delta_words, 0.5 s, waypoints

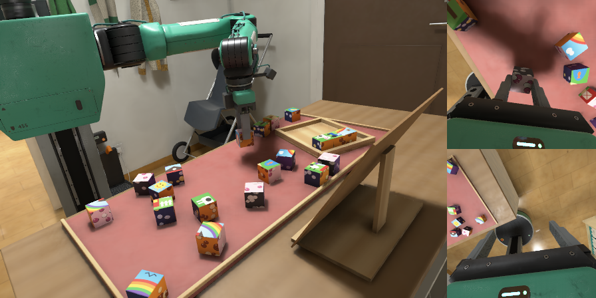R -501 55 373, 0 100 0, -89 0 -46, 110. L 23 298 771, 0 100 1, 21 0 -98, 39. Base. Camera 385, -4 41 91, 99 11 0

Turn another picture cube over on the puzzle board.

R right 0 tipaway 0 L left 4 up 14 near 4 tipnear 12 ccw 20 tipleft 29 close 4 B500500500
